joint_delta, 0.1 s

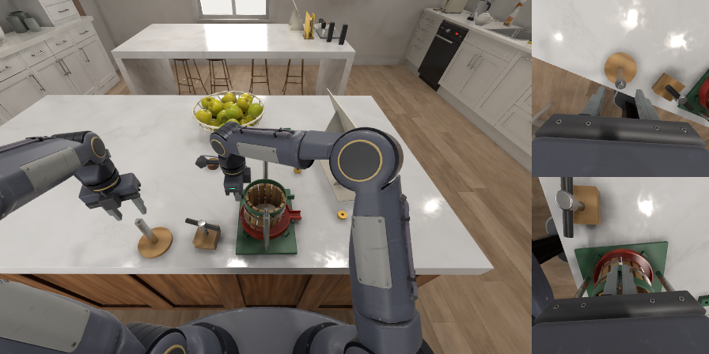R joints -27 52 20 73 -33 74 -35, 468 87 145, 0 -2 -100, 100 2 0, 6. L joints -9 6 -28 103 -18 66 7, 379 373 188, 0 0 -100, 33 -94 0, 52. Torso joints 589. Base. Head 0 47. Camera 53 2 682, 68 0 -73, 0 -100 0

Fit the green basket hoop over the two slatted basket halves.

R489511493489493514504495 B500500500 E500500
